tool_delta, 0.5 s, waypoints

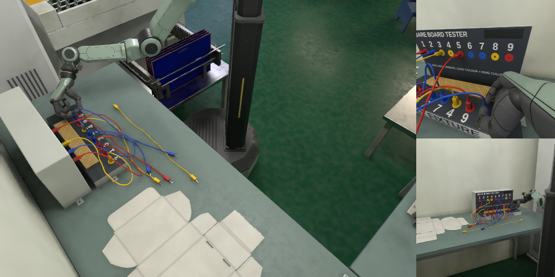R -588 945 895, 38 81 -44, -75 -1 -67, 0, tips 26 41 129, 25 68 131, 8 54 76, -13 51 67. Base. Camera 1761, 0 78 63, 100 0 0

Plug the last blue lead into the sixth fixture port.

R497498506501500501499t500499500i500499500m500499501r500499500
